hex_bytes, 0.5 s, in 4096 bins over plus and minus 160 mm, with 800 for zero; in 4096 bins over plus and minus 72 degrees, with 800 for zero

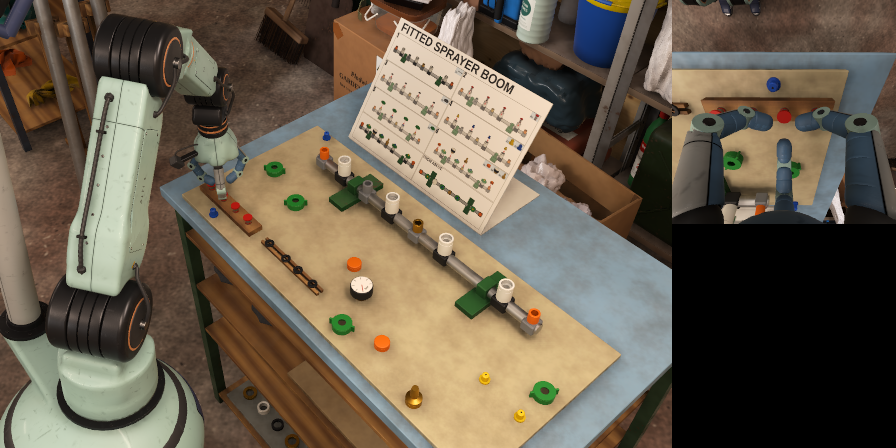R -238 1042 1143, 0 100 0, -18 0 98, 28, tips 0 -22 133, 19 11 133, -19 11 133. Base. Camera 1104, 0 71 70, 100 0 0

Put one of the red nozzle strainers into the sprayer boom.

7FC8098B080080080FCD7800800800800800800800800800800800800
